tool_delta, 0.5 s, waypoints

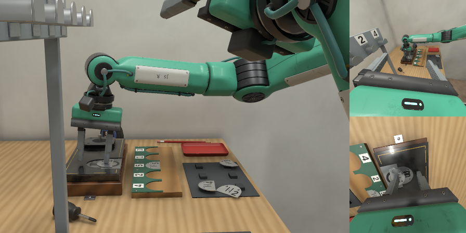R -190 291 908, -12 99 0, -99 -12 -7, 50. L 46 -5 494, -40 15 90, 87 35 33, 110. Camera 356, 0 21 98, 100 -1 0

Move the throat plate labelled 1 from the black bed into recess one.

R500476497513500500500 L501500500500500500500
